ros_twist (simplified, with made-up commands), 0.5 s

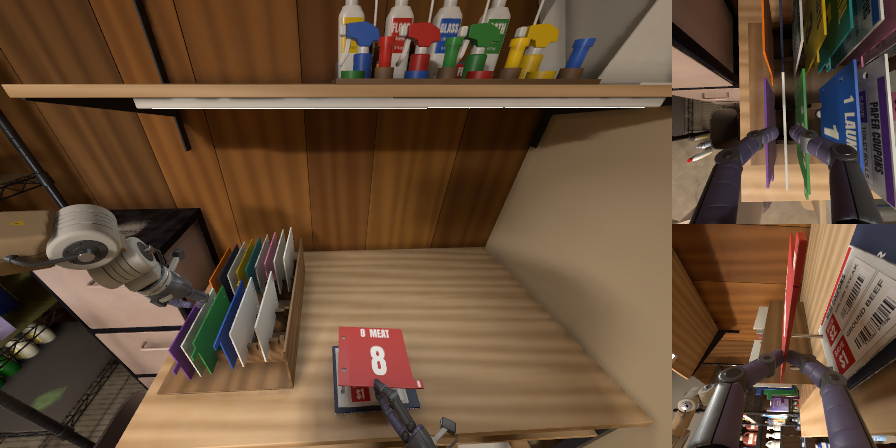R 332 -107 921, 87 49 0, 0 0 -100, 0, tips 0 -6 145, 0 8 146. L 489 347 1028, 37 1 -93, 1 -100 0, 12, tips 0 15 146, 0 -14 146. Base. Head -2 32. Camera 105 -2 1502, 85 -3 -53, -3 -100 0

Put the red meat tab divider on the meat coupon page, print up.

right_twist: {linear: {x: -0.005, y: -0.002, z: -0.010}, angular: {x: -0.05, y: 0.00, z: 0.12}}
right_gripper: {position: 0.000}
right_thumb: {thumb_x: 0.000, thumb_y: 0.000, thumb_z: 0.000}
right_index: {index_x: 0.000, index_y: 0.000, index_z: 0.000}
left_twist: {linear: {x: 0.000, y: 0.002, z: -0.029}, angular: {x: -0.12, y: -0.01, z: 0.00}}
left_gripper: {position: 0.012}
left_thumb: {thumb_x: 0.000, thumb_y: 0.000, thumb_z: 0.000}
left_index: {index_x: 0.000, index_y: 0.000, index_z: 0.000}
cmd_vel: {linear: {x: 0.000, y: 0.000}, angular: {z: 0.000}}
head: {pan: 0.00, tilt: 0.00}
